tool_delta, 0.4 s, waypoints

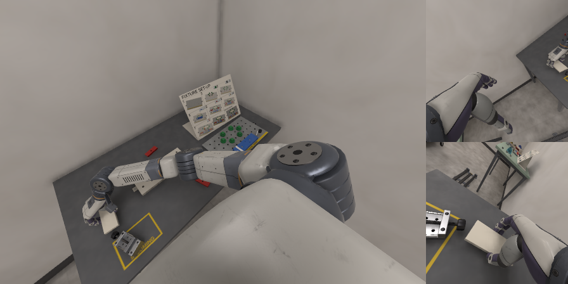R -459 674 152, 0 100 0, -79 0 -61, 49, tips 15 14 124, 24 78 125, 7 78 125, -10 43 56, -22 41 51. L -561 238 -238, 0 100 0, 71 0 -71, 96, tips 15 12 123, 21 -106 124, 4 -106 125, -13 -107 122, -28 -104 102. Base. Head -45 50. Camera 722, 0 77 64, 100 0 0

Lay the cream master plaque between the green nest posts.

R476420463500500517485t501518497i499491499m500491498r500501500l501499501 L501501500 B500500500 E501500
